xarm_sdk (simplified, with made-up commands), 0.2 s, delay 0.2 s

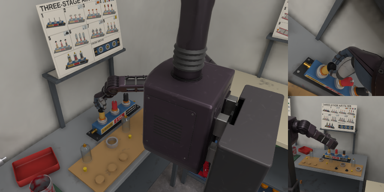R 550 -239 145, -1 0 -100, 99 -16 -1, 25, tips 13 21 104, 20 59 106, 6 58 105, -8 34 52, -18 34 46. Base. Camera -91 410 852, 42 -70 -58, -85 -53 2
arm.set_servo_cartesian([550.2, -238.7, 145.0, -179.7, -0.2, 80.9])
arm.set_gripper_position(262)
arm.move_thumb(13.0, 20.9, 104.2)
arm.move_index(20.3, 58.6, 105.6)
arm.move_middle(5.5, 58.1, 104.9)
arm.move_ring(-8.1, 34.4, 52.4)
arm.move_little(-18.4, 33.7, 46.5)
base.move(0.0, 0.0, 0.0)

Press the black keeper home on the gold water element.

arm.set_servo_cartesian([550.5, -238.7, 148.9, -179.6, -0.1, 80.9])
arm.set_gripper_position(267)
arm.move_thumb(13.2, 20.4, 104.2)
arm.move_index(20.3, 59.3, 105.6)
arm.move_middle(5.5, 58.6, 104.9)
arm.move_ring(-8.1, 33.8, 55.1)
arm.move_little(-17.5, 33.0, 49.7)
base.move(0.1, 0.0, 0.0)
